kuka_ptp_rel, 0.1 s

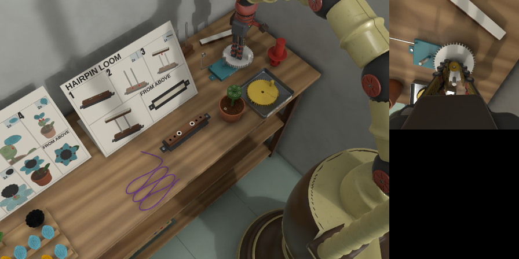R joints 4 45 26 62 0 48 -35, 745 -44 57, -1 0 -100, 52 -85 -1, 25. Torso joints 261. Base. Camera -13 569 1145, 42 -24 -87, -47 -88 1

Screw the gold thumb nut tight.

PTP_REL {A1 0.00, A2 0.07, A3 -0.03, A4 -0.08, A5 0.12, A6 0.04, A7 -0.20}
GRIP(14.9)
